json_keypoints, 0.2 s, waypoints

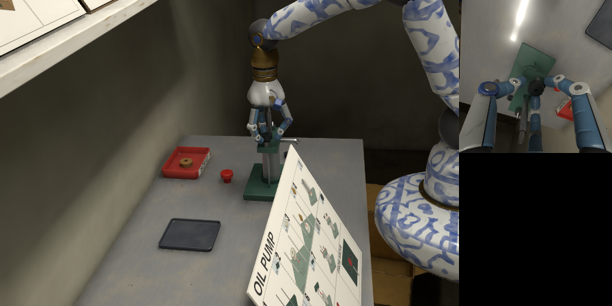R 508 17 178, 1 1 -100, 99 12 1, 34, tips 0 -26 146, 22 12 146, -22 12 146. Base. Camera 116 1060 721, 38 -80 -47, -92 -40 -8
{"arm": {"points": [507.0, 15.9, 297.7, 480.9, 13.3, 177.6, 534.8, 20.0, 177.9], "thumb": [0.0, -25.6, 146.4], "index": [21.8, 12.4, 146.5], "middle": [-21.5, 12.3, 146.2]}, "base": [0.0, 0.0, 0.000]}

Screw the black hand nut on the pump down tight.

{"arm": {"points": [507.1, 15.9, 297.8, 479.4, 12.9, 177.6, 536.3, 20.3, 178.0], "thumb": [0.0, -27.5, 146.4], "index": [24.1, 13.9, 146.5], "middle": [-24.0, 13.7, 146.6]}}
